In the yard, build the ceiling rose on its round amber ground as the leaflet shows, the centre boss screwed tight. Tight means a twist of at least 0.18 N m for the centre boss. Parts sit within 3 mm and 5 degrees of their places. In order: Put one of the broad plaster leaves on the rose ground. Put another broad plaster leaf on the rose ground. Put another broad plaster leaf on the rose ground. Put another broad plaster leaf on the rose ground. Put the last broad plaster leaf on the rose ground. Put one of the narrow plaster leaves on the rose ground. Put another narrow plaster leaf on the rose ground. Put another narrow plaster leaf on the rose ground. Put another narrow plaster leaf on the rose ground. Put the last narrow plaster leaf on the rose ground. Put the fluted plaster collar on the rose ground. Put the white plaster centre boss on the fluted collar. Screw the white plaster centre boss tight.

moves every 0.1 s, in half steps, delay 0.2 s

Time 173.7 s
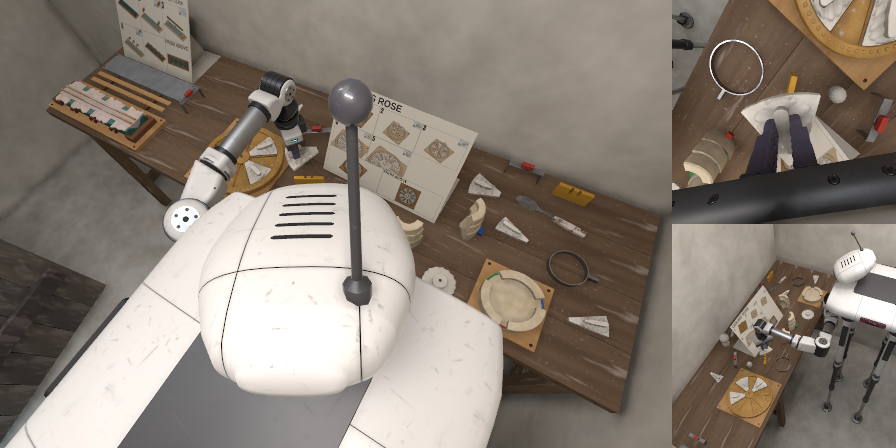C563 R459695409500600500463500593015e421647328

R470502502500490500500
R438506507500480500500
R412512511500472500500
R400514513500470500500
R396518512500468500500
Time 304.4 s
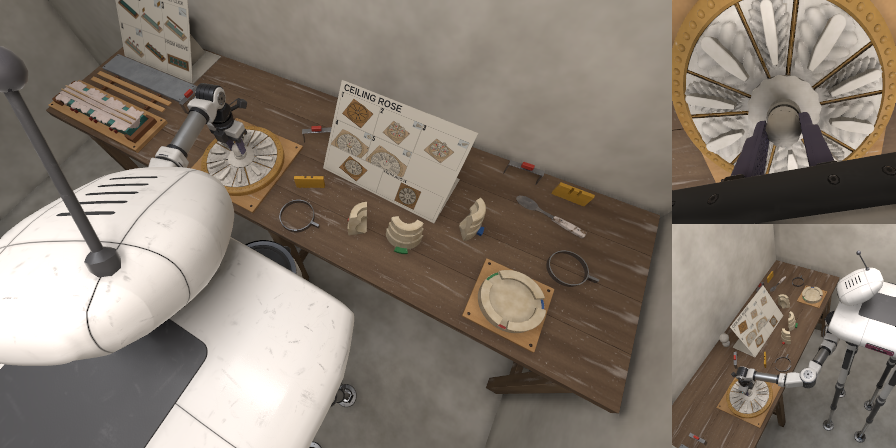C563 R402725440500600501588500452034e386667351

R502506501497598500500
R502506501500614500500
R502506501500618500500
R502506501500618500500
R502504501500618500500
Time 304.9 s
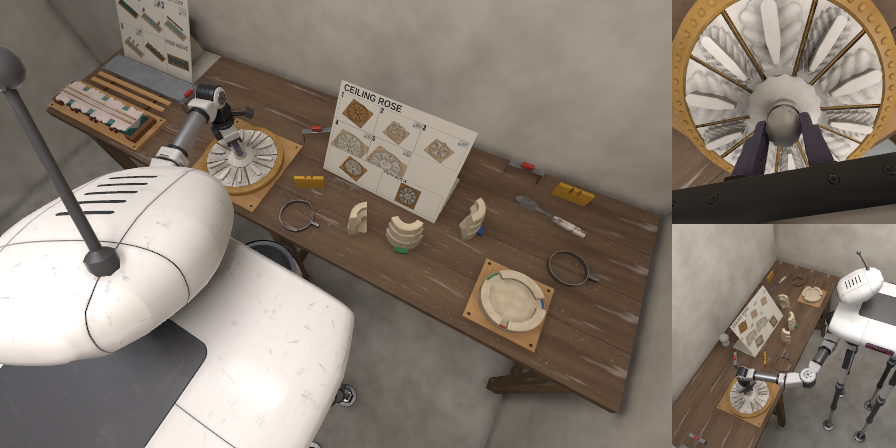C563 R402725440500600501531501405034e386667351

R502504501500618500500
R502504501500618500500
R502504501500620500500
R502504501500620500500
R502504501500618500500
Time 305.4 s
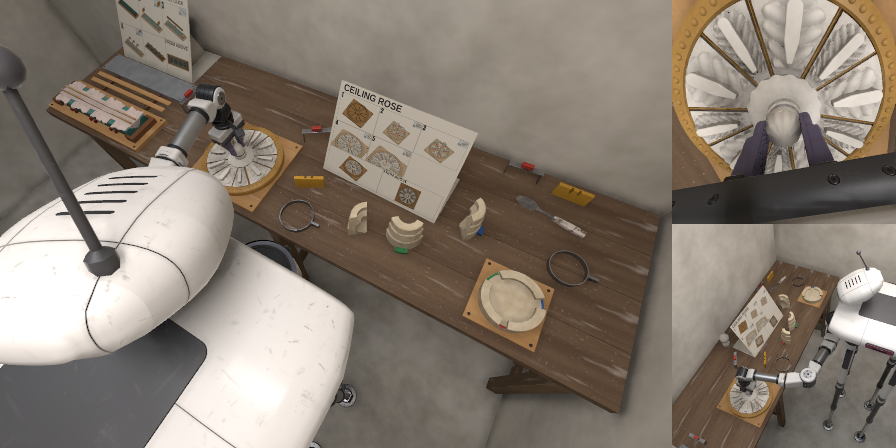C563 R402725440500600500434501425034e386666351

R502504501500610500500
R502504501500572500500
R502504501500530500500
hold
hold
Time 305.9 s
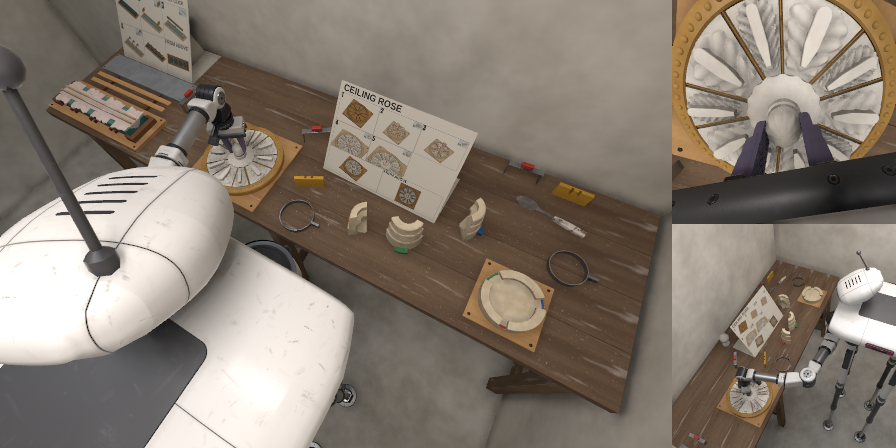C563 R402725440501600500400501498034e386666351

R500500500
hold
hold
hold
R500500500500500500511
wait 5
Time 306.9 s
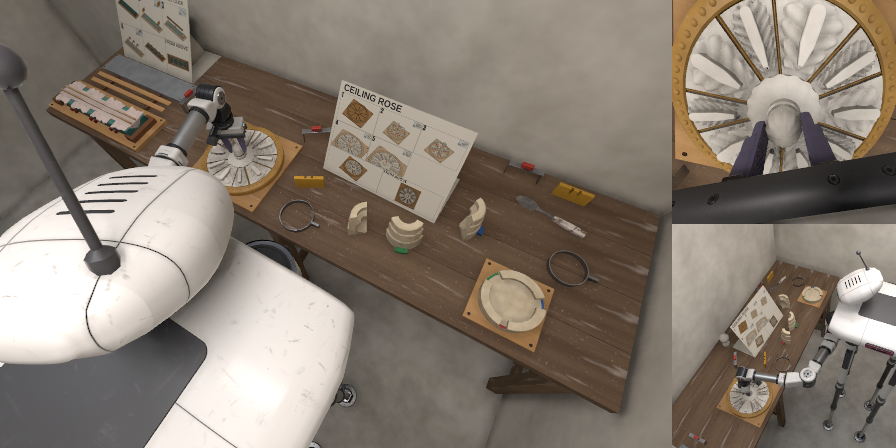C563 R402725440501600500400501499045e386666351

R503502500500498500500
R503502500500464500500
R500502500500418500500
R500500500500390500500
R500500500500384500500
R500500500500384500500
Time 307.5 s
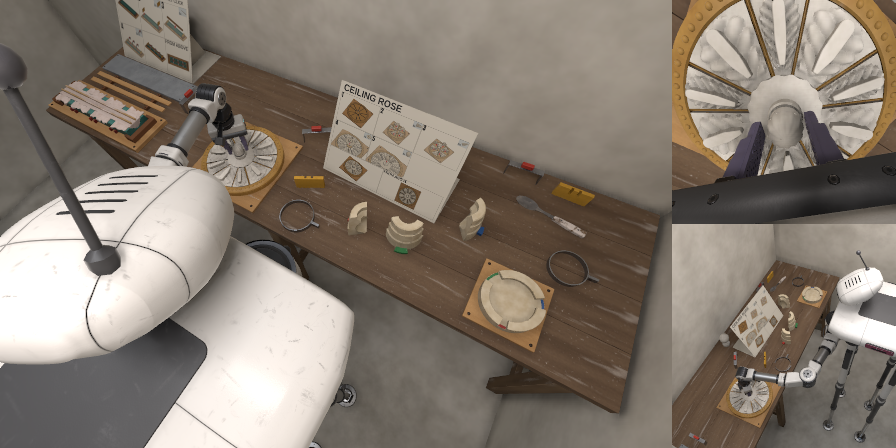C563 R402725440500600500412501453045e386666351

R500500500500382500500
R500500500500382500500
R500500500500382500500
R500500500500384500500e499504502
R500498500500384500500
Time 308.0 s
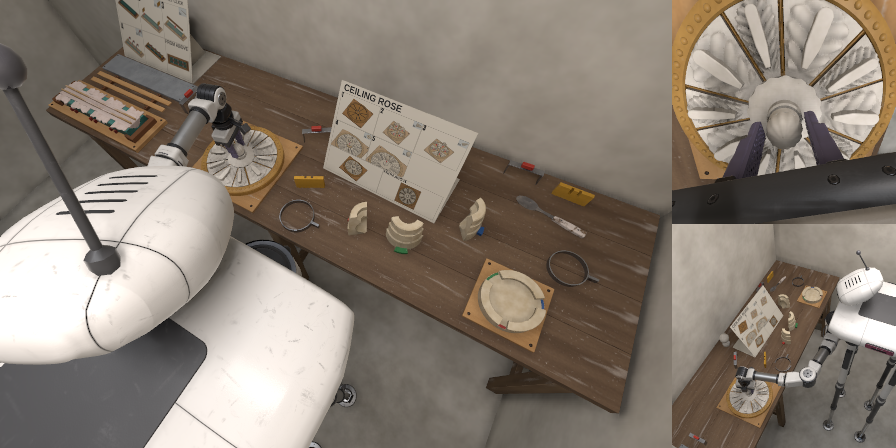C563 R402725440500600500496500400045e386665351

R500500500500384500500
R500500500500382500500
R500500500500382500500
R500500500500382500500
R500500500500384500500e498506499
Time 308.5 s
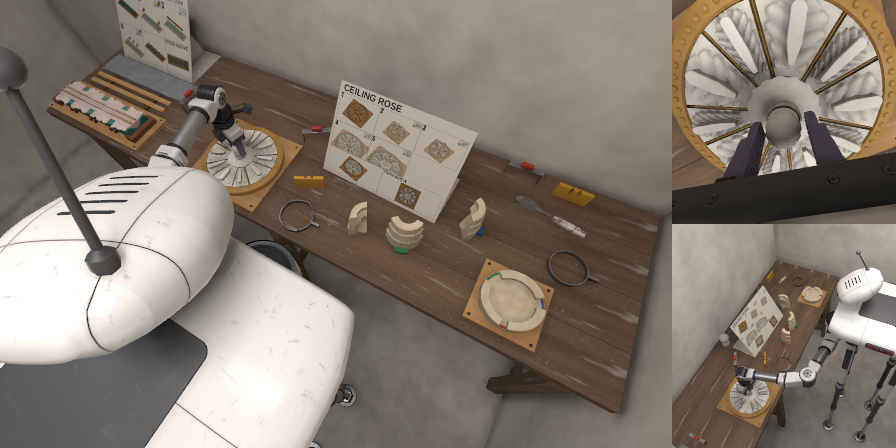C563 R402725440500600500584500446045e386665351

R500500500500384500500
R500500500500384500500
R500500500500382500500
R500500500500382500500
R500500500500382500500
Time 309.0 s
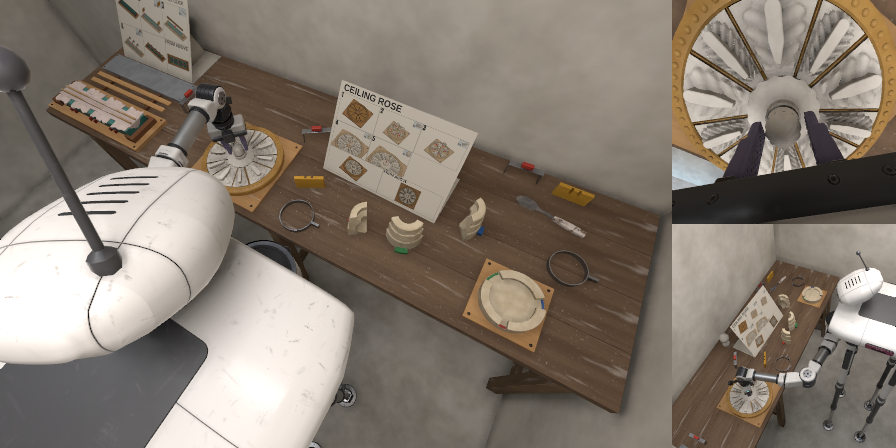C563 R402725440501600500589499545045e386666351

R500500500500384500500
R500500500499384502500e499504502
R500500500499384502500
R500500500500382500500
R500500500500382500500
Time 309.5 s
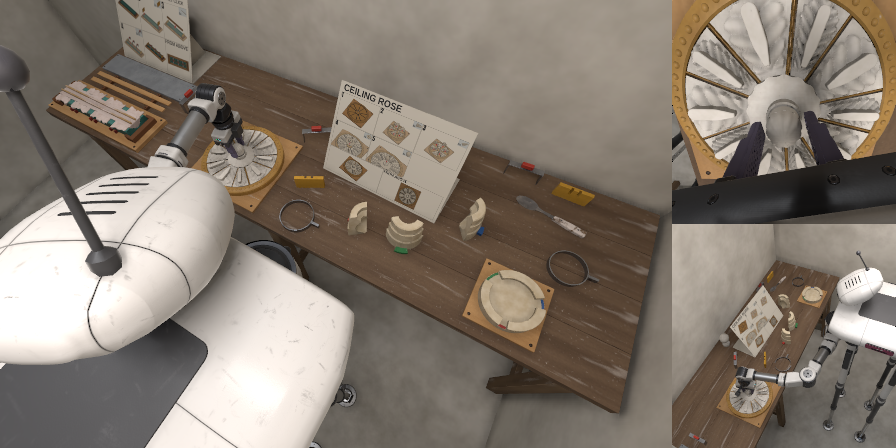C563 R402725440500600500506500600045e386666351

R500500500500386500500
R500500500500422500500
R500500500500464500500
R500500500
R500500500500500500460
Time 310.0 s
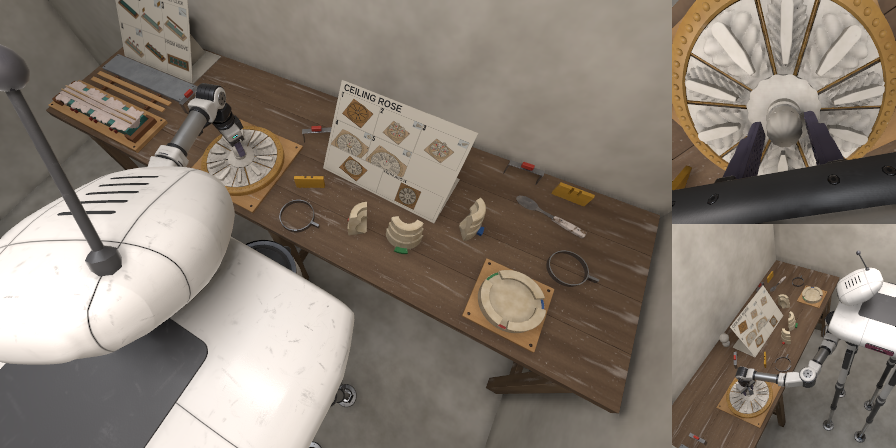C563 R402725440500600500434500575045e386665351

R500500500500502500460
R500500500500502500460
R500500500500500500460
hold
hold
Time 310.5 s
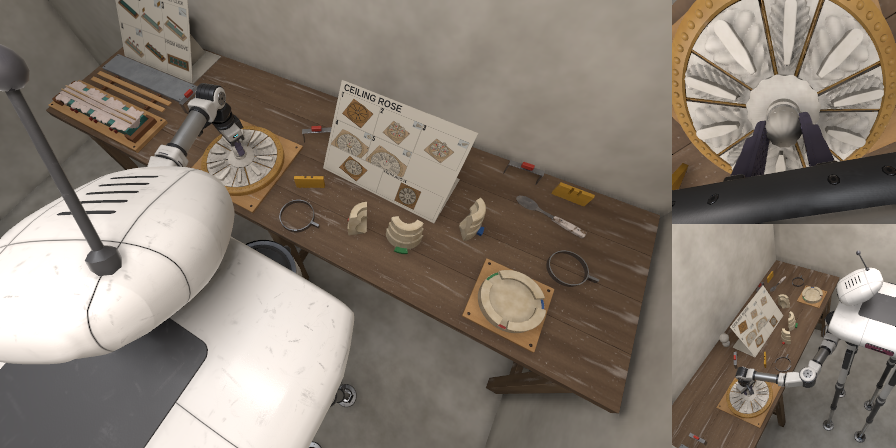C563 R402725440500600500434500575034e386665351

R501500498500504500500
R501500498500538500500
R501500498500582500500
R501500498500610500500
R500500500500618500500
R500500500500618500500
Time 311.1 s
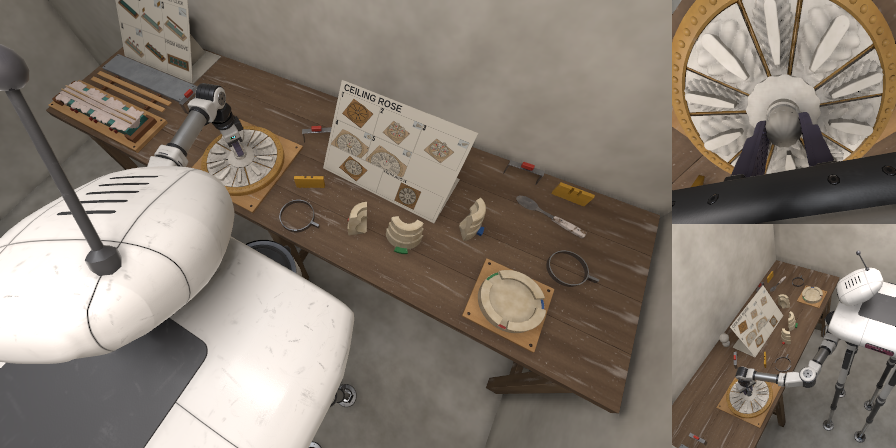C563 R402725440500600500466500594034e386665351

R500500500500618500500
R500500500500618500500
R502500501500618500500
R502500501500616500500e499506502
R502500501500616500500
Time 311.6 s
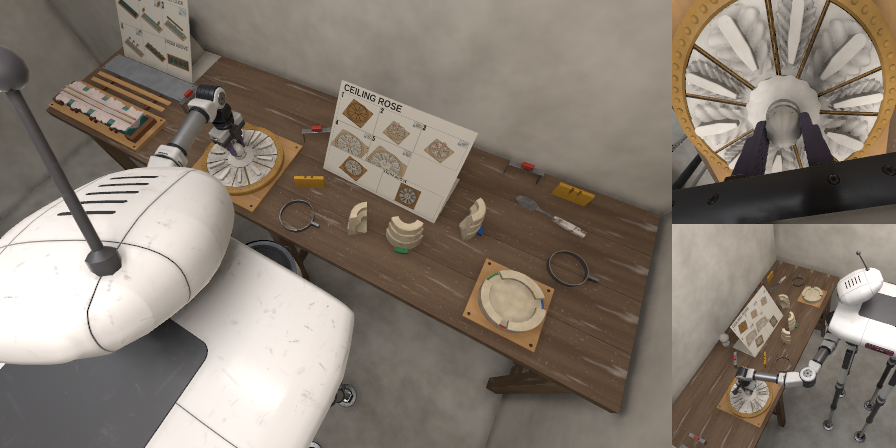C563 R402725440500600500565500576034e386665351

R502500501500618500500
R502500501500618500500
R502500501500618500500
R502500501500616500500
R502500501500616500500
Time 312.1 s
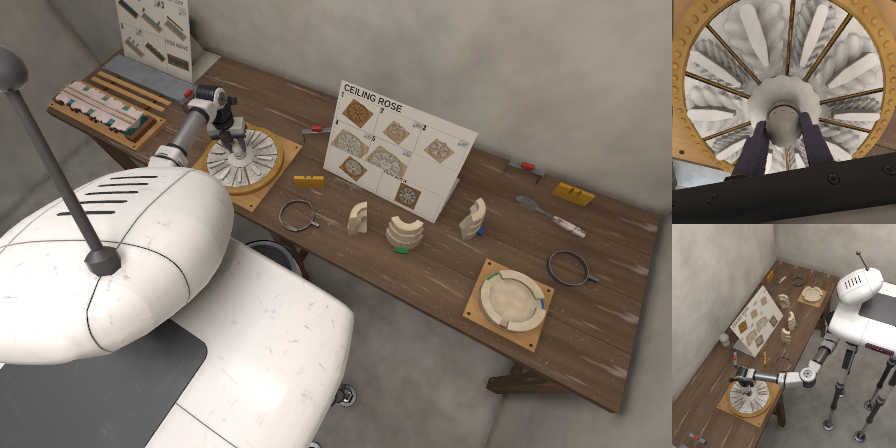C563 R402725440500600500599500483034e386665351

R502500501500618500500
R503500500500618500500
R503500500500618500500
R503500500498618499500
R503500500498618499500
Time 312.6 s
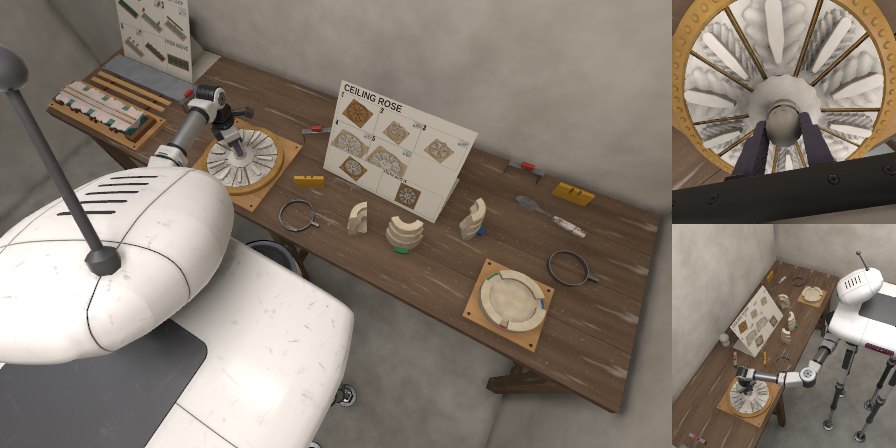C563 R402725440500600500535500406034e386665351

R503500500500616500500
R503500500500616500500
R503500500498618499500
R503500500498618499500e499508502
R503500500498618499500
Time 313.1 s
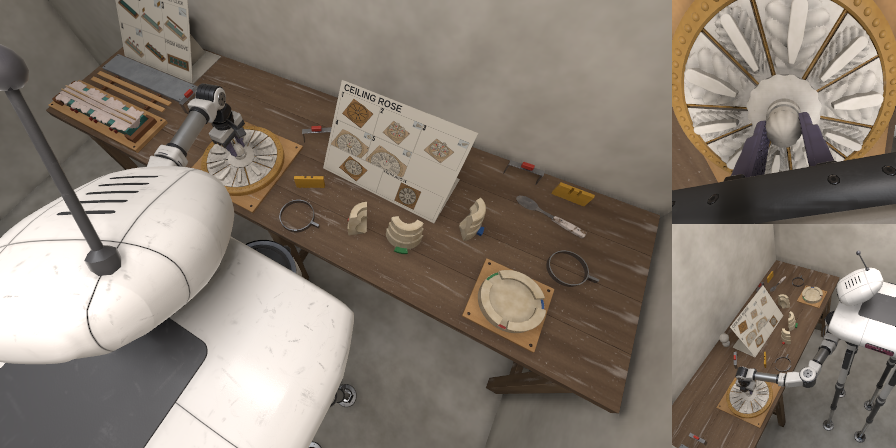C563 R402725440500600501437500422034e386665351

R503500500500614500500
R503500500500580500500
R501500498500536500500
hold
hold
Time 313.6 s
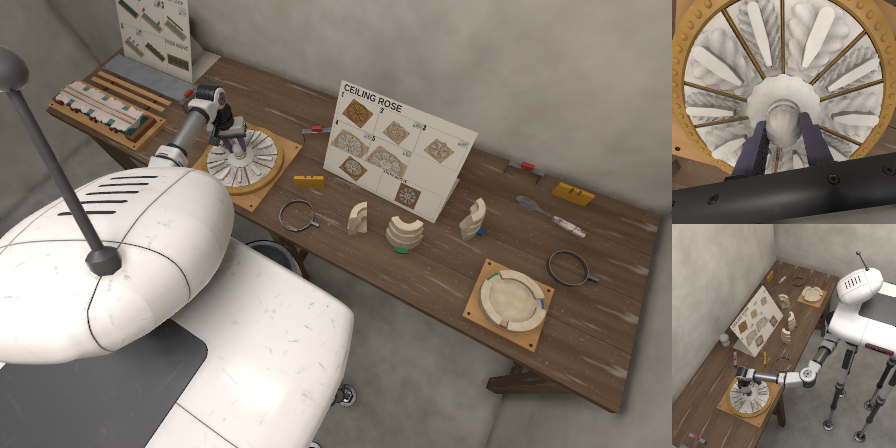C563 R402725440500600500400500499034e386666351

R501500498500500500511
hold
hold
hold
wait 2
R500502500500496500500
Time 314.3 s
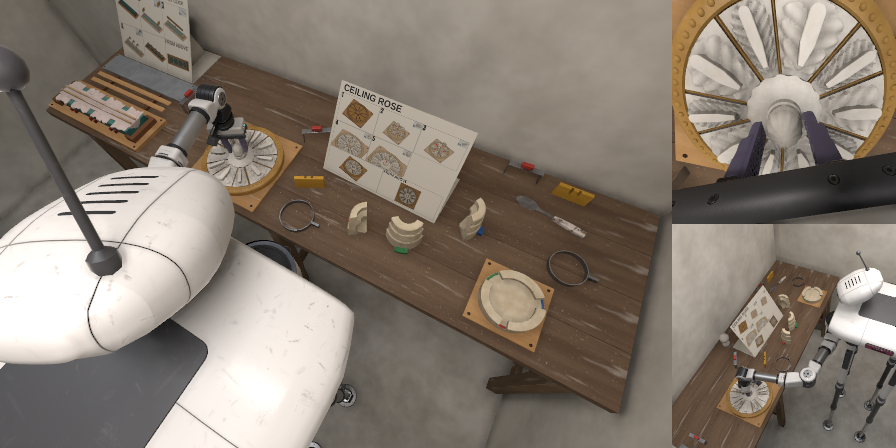C563 R402725440500600501400500500045e386666351

R500502500500462500500
R500500500500420500500
R500500500500392500500
R500500500500386500500
R500500500500386500500
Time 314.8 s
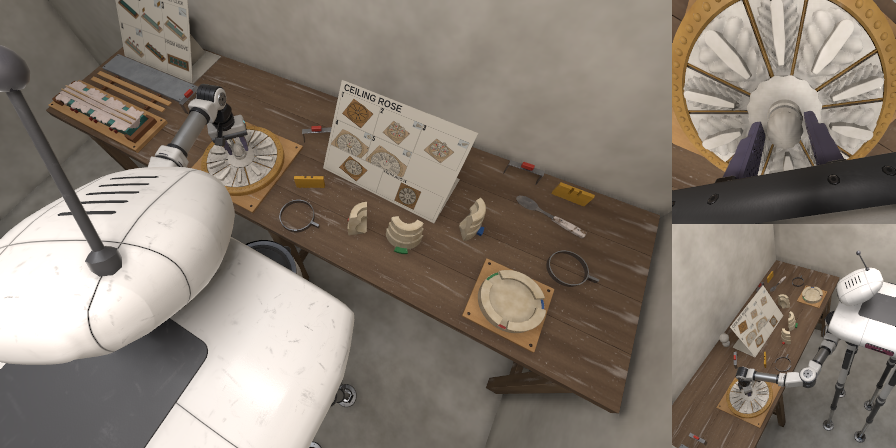C563 R402725440500600500411500454045e386665351

R500498500500386500500
R500500500500384500500e499506502
R502500501500384500500
R502500501500386500500
R500500500500386500500
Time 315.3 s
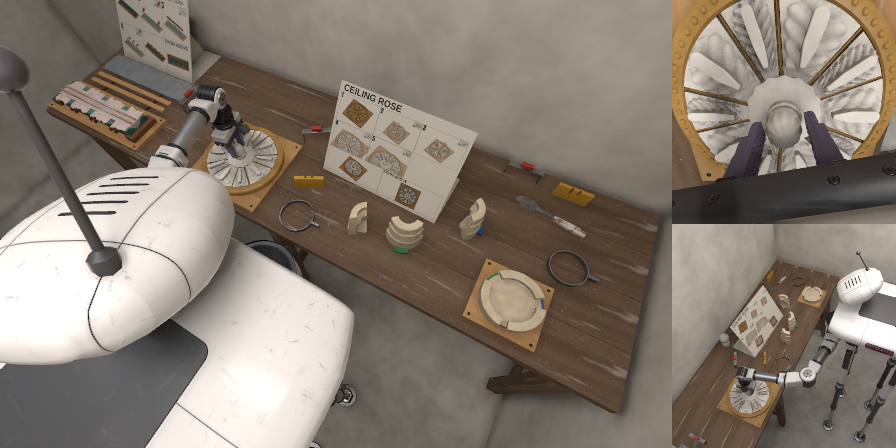C563 R402725440500600500493500400045e386666351

R498500499500384500500
R498500499500384500500
R500500500500386500500
R500500500500386500500
R500500500500386500500e498504499
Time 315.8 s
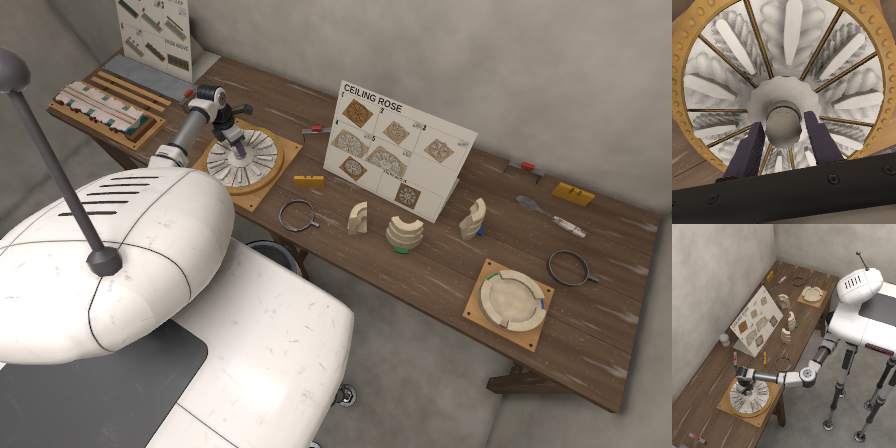C563 R402725440500600500587500450045e386665351

R500500500500386500500
R500500500500386500500
R500500500500384500500
R500500500500384500500
R500500500499386502500e499504502
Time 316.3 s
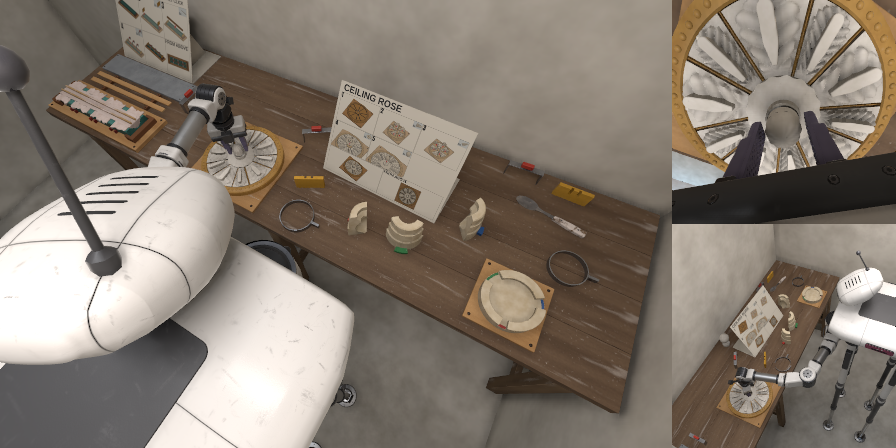C563 R402725440501600500592499539045e386665351

R500500500499386502500
R502500501500386500500
R500500500500384500500
R500500500500384500500
R500500500499386502500
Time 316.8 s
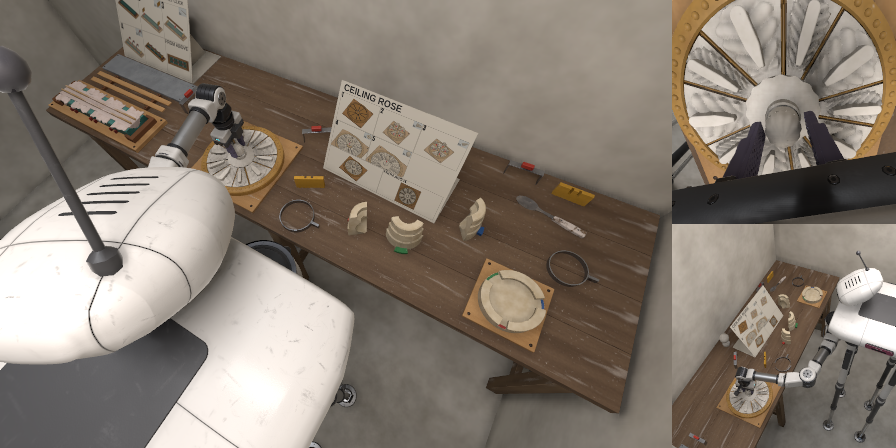C563 R402725440501600500515500599045e386666351

R500500500499386502500
R500500500500386500500e498504499
R500500500500388500500
R500500500500422500500
R500500500500466500500
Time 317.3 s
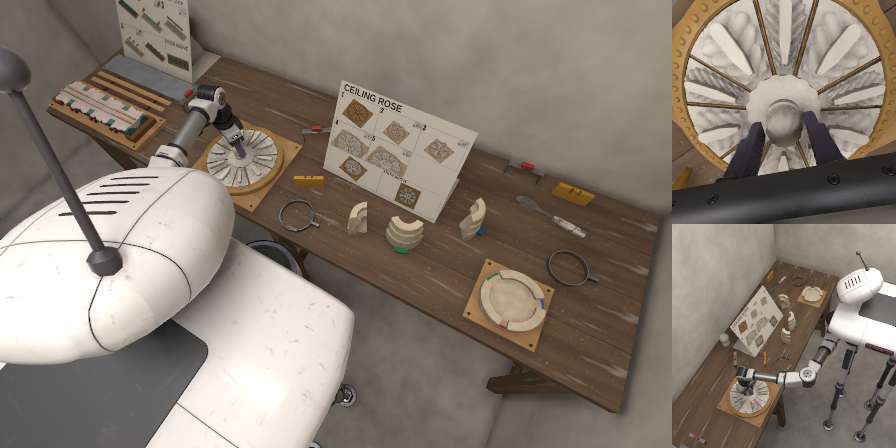C563 R402725440501600500419500558045e386666351

R500500500500492500500
R500500500500500500460
R500500500500500500460
R500500500500500500460
hold
hold
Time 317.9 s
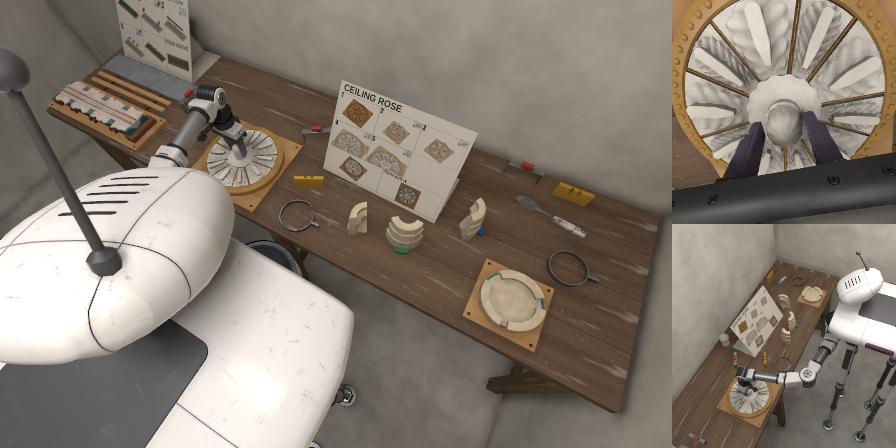C563 R402725440501600500415500552044e386666351

R501500498500502500490
R501500498500504500490
R501500498500536500490
R501500498500580500500
R501500498500608500500
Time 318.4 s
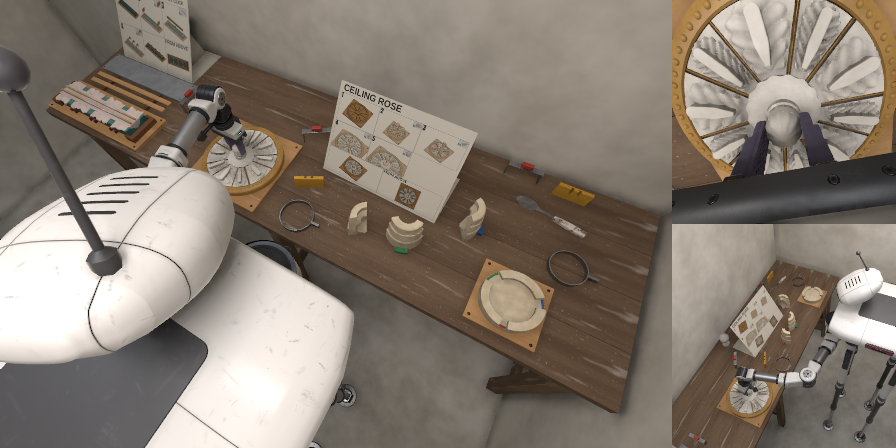C563 R402725440500600500416500555035e386666351

R501500498500616500500
R501500498500616500500
R501500498500616500500
R500500500500616500500
R502500501500616500500
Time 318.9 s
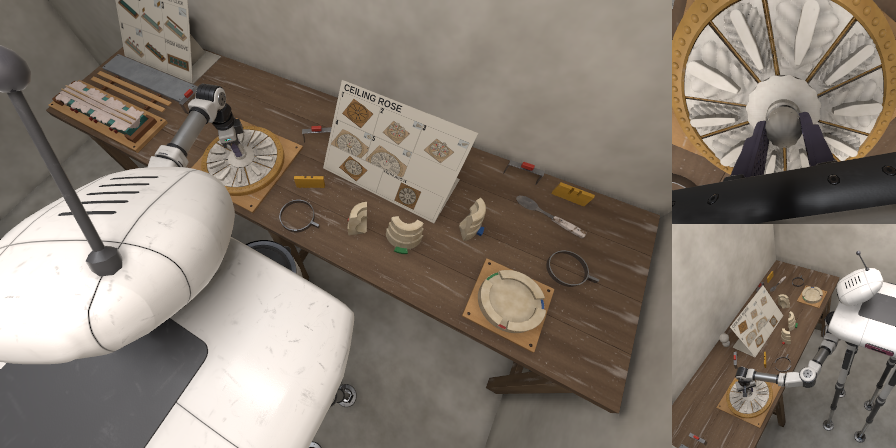C563 R402725440500600500495500600035e386665351

R502500501500616500500
R502500501500616500500
R502500501500616500500
R502500501500614500500e498506499
R502500501500614500500
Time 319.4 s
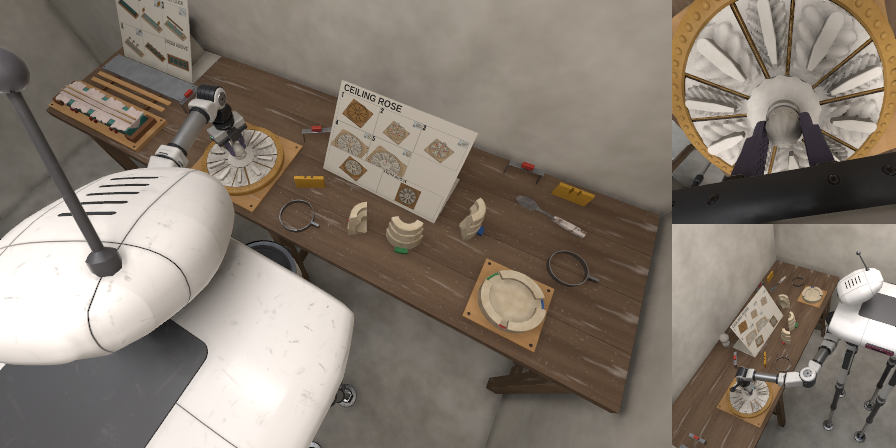C563 R402725440500600500583500556035e386665351

R502500501500614500500
R502500501500616500500
R502500501500616500500
R502500501500614500500
R502500501498614499500
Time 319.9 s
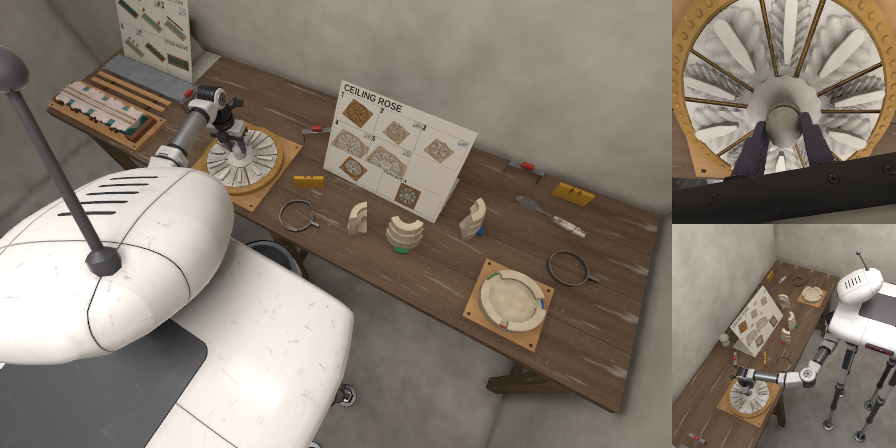C563 R402726440500600500591500458035e386666351

R503500500498616499500
R503500500500616500500
R503500500500614497500
R503500500498614499500
R503500500500616500500
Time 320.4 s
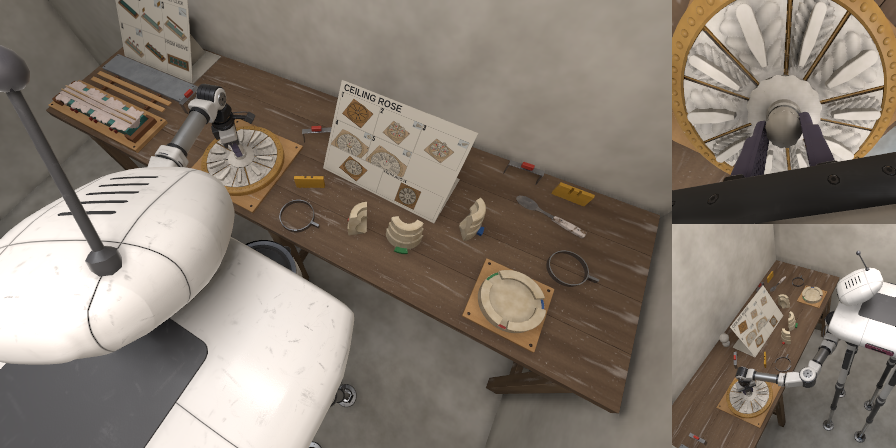C563 R402726440500600500512500401035e386665351

R503500500500616500500
R503500500498614499500
R503500500498614499500
R503500500498616499500
R503500500500612500500
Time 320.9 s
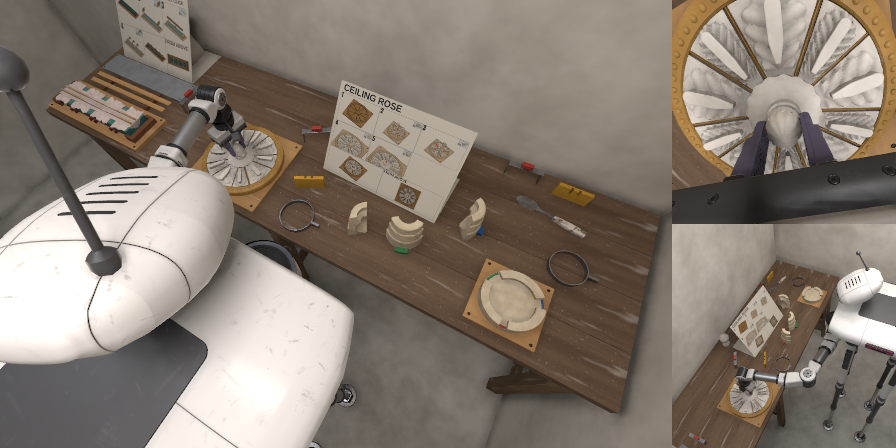C563 R402726440500600500422500438035e386665351

R503500500500578500500
R503500500500536500500
hold
hold
R501500498500498500510
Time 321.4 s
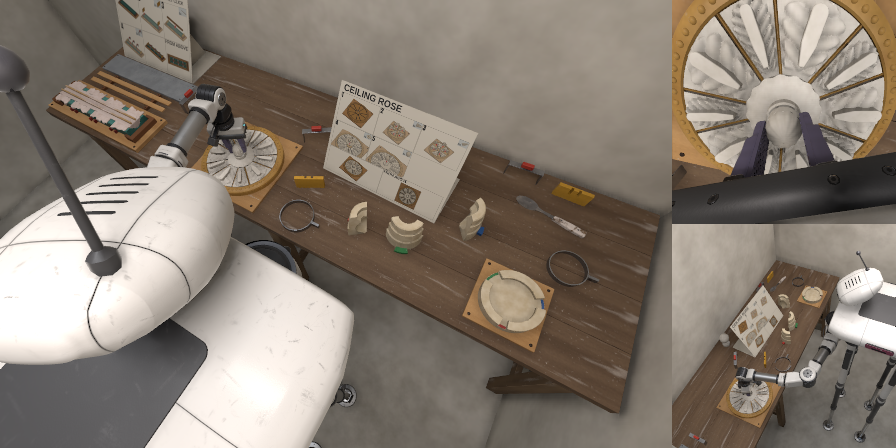C563 R402726440500600500400500499035e386665351

hold
hold
hold
R500500500500496500500
R500500500500462500500e499506502
R500500500500420500500
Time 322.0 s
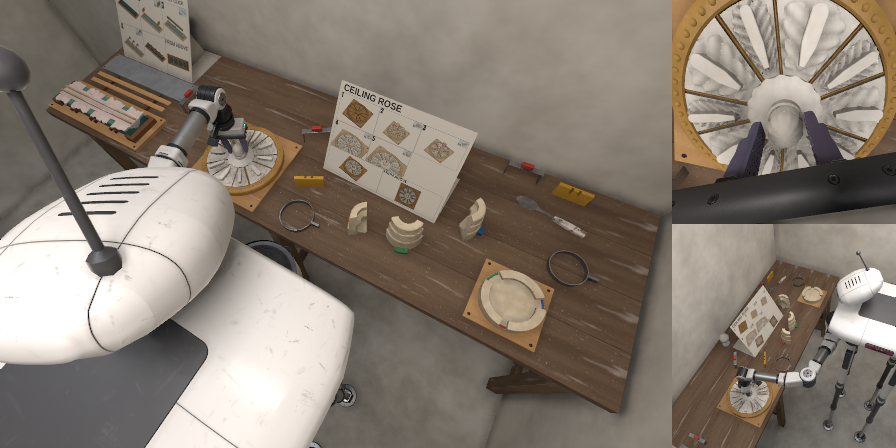C563 R402726440500600500400500499045e386665351

R500500500500392500500
R500500500500386500500
R500500500500386500500
R500500500500386500500
R500500500500384500500e499504502
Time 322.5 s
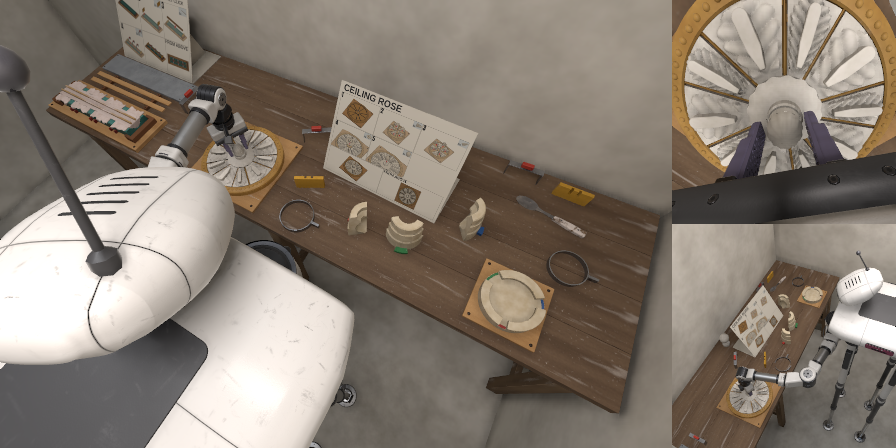C563 R402726440500600500429500429045e386665351

R500500500500384500500
R500500500500386500500
R500500500500386500500
R500500500500386500500
R500500500500386500500
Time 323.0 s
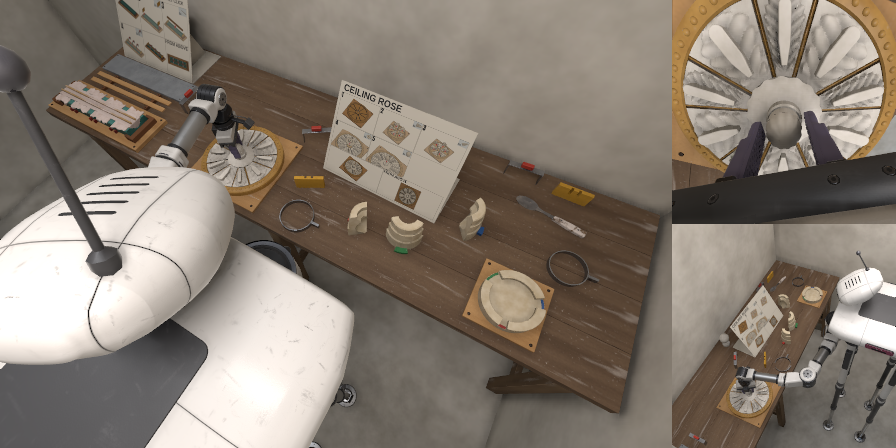C563 R402726440500600500523500403045e386666351

R500500500500384500500
R500500500500384500500e498506499
R500500500500386500500
R500500500500386500500
R500500500500386500500
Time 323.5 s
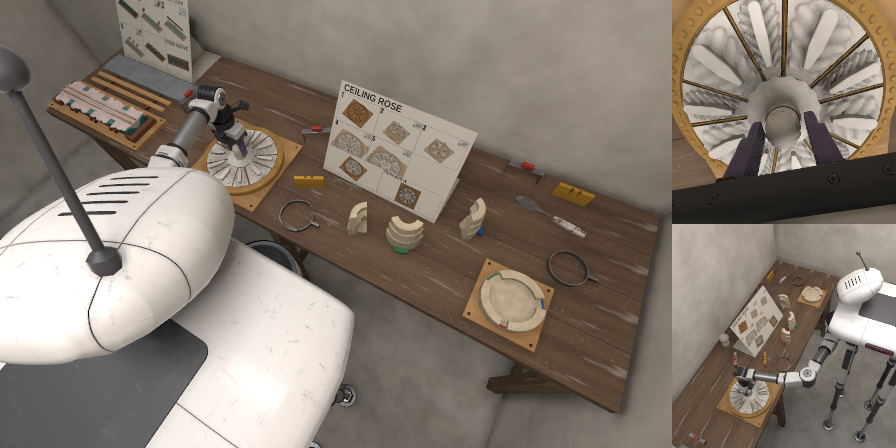C563 R402726440500600500595500470045e386666351

R500500500500386500500
R500500500500384500500
R500500500500384500500
R500500500499386502500e499504502
R500500500499386502500
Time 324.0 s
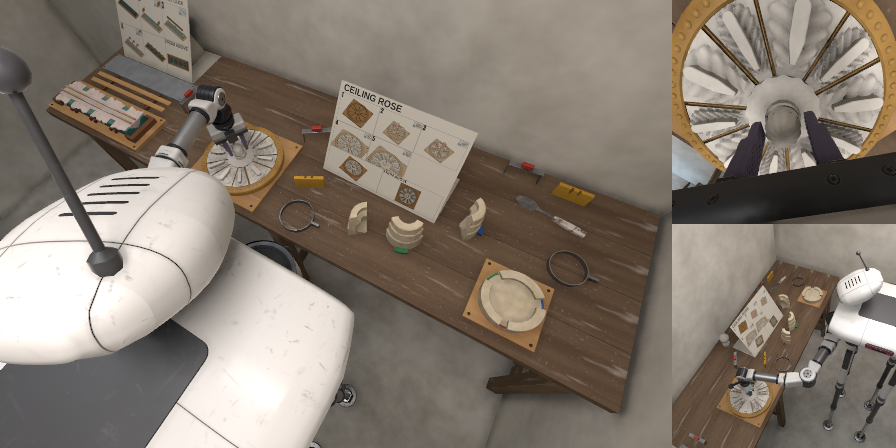C563 R402726440501600500576499566045e386665351

R502500501500386500500
R500502500500386500500
R500500500500384500500
R500500500500384500500
R500500500500386500500
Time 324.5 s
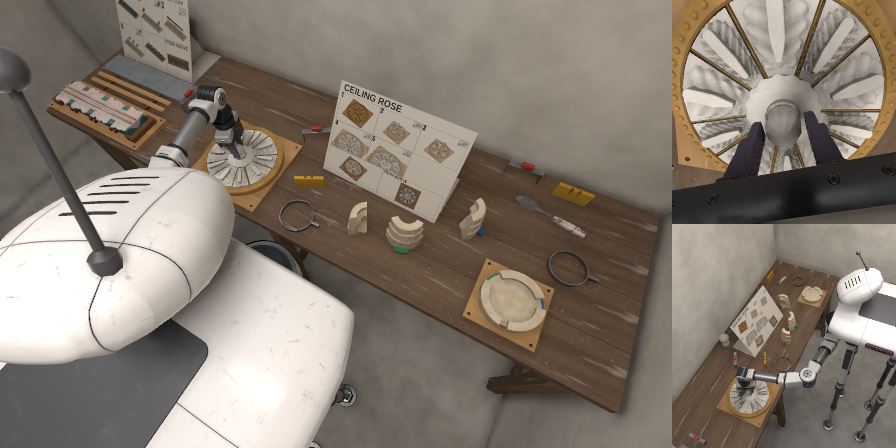C563 R402726440501600500474500596045e386666351

R500500500500388500500
R500500500500422500500
R500500500500466500500
hold
R500500500500500500460
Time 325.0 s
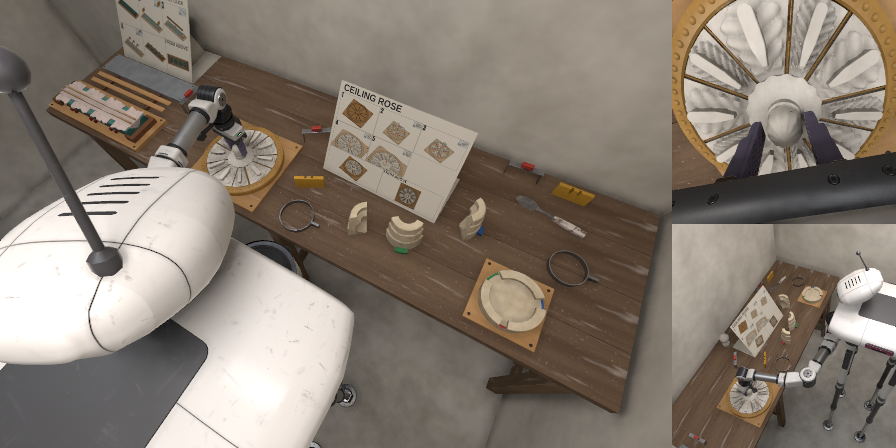C563 R402726440501600501415500553045e386665351

R500500500499500502460
R500500500499500502460
R500500500500500500460
hold
hold
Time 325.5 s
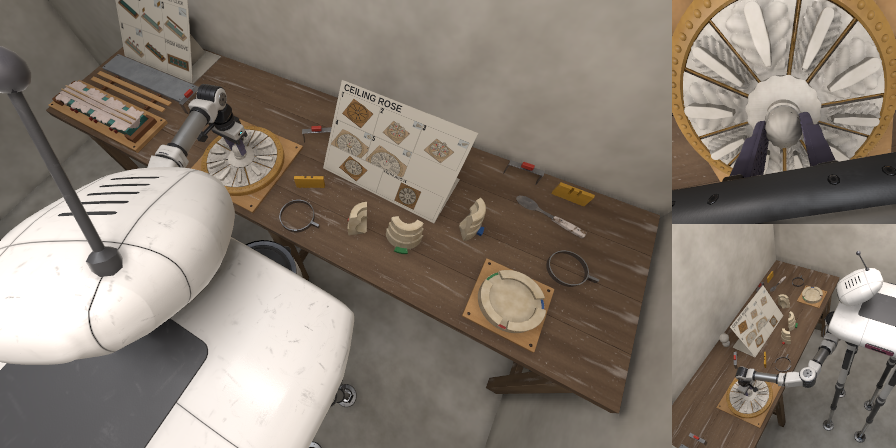C563 R402726440500600500414500552035e386665351

R501500498498504499500e500510500
R501500498498538499500e500510500
R501500498498580499500
R501500498498608499500
R501500498498614499500
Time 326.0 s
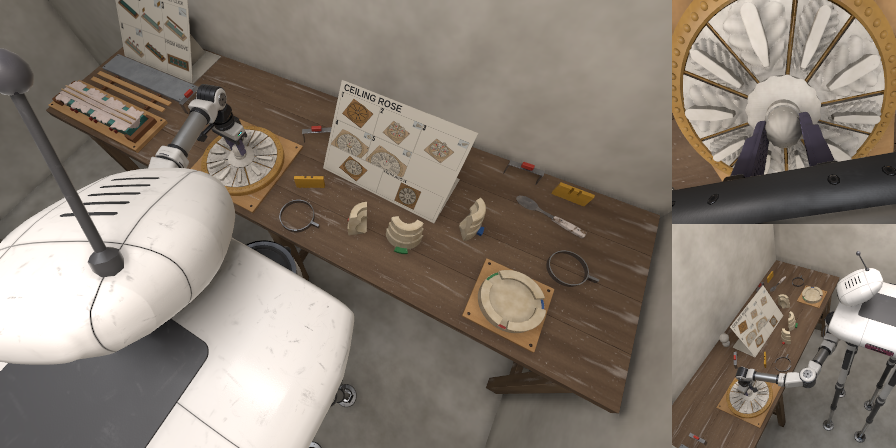C563 R402726440500600501431500572035e386666351

R501500498498614499500
R501500498498614499500
R500500500498616499500
R500500500500616500500
R500500500500614500500
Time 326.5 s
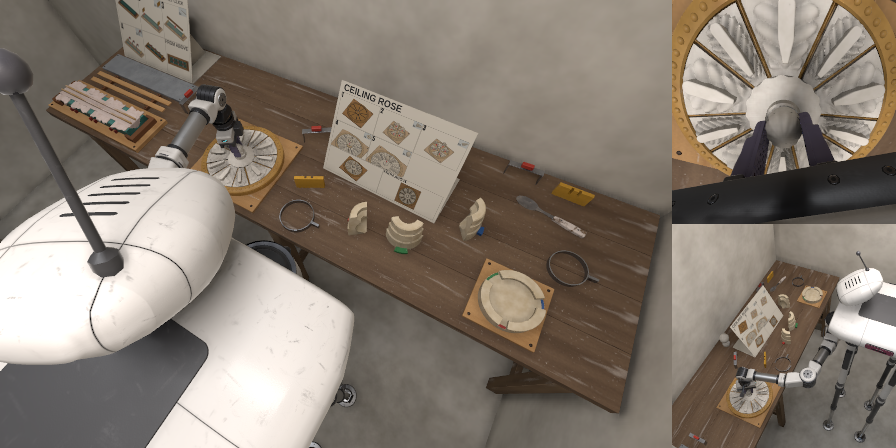C563 R402726440500600501515499599035e386666351

R502500501500614500500
R502500501500614500500
R502500501500616500500
R502500501500616500500
R502500501500614500500
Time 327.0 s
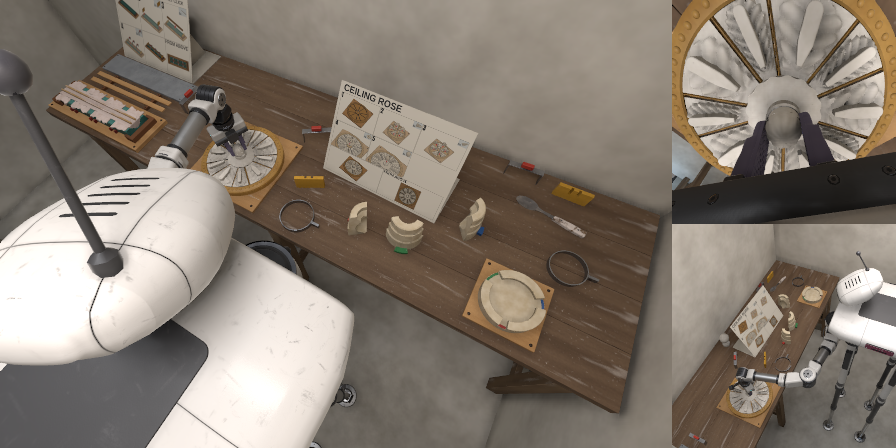C563 R402726440501600500592499539035e386666351

R502500501500614500500
R502500501500616500500
R502500501500616500500
R502500501500614500500
R503500500500614500500
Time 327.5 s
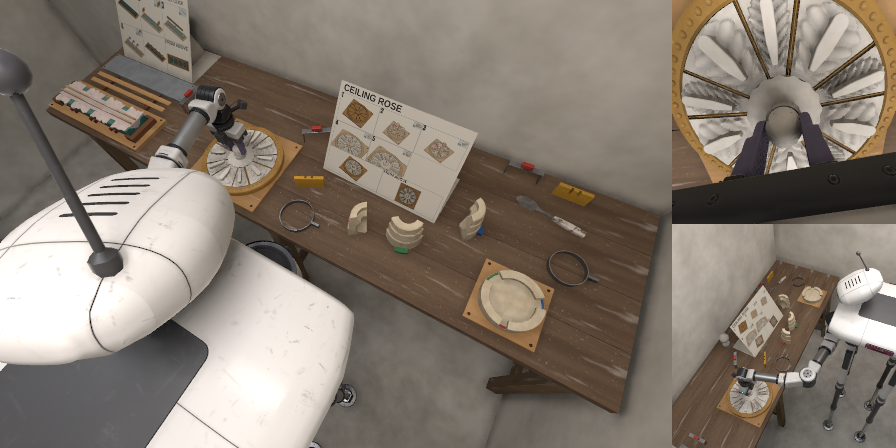C563 R402726440500600500574500433035e386666351

R503500500500616500500
R503500500500616500500
R503500500501616498500
R503500500501614498500
R503500500500614500500
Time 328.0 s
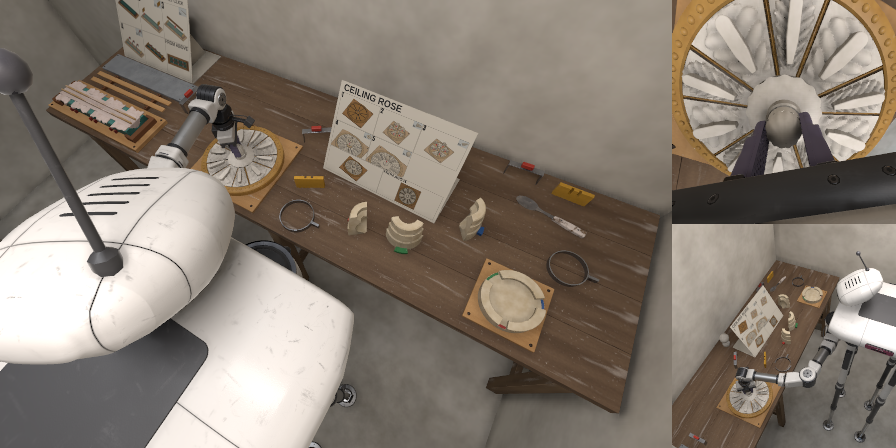C563 R402726440500600500482500402035e386665351

R503500500500616500500
R503500500500616500500
R503500500498616499500
R503500500498612499500
R503500500500578500500
